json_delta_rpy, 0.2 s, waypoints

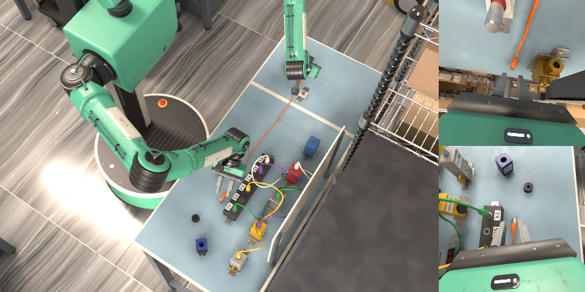R 571 -208 61, 11 -57 -82, -98 -19 1, 26. L 569 426 50, -1 71 -71, -100 0 1, 24. Base. Camera 953 -734 1759, -26 35 -90, 84 55 -3

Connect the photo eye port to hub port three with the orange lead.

{"right": {"position": {"x": -0.4, "y": 0.4, "z": -15.8}, "rotation": {"roll": 0.0, "pitch": -0.1, "yaw": 0.0}}, "left": {"position": {"x": -1.1, "y": -0.4, "z": -13.3}, "rotation": {"roll": 0.0, "pitch": -0.2, "yaw": 0.0}}, "base": {"forward": 0.0, "left": -0.1, "turn_left": 0.0}}
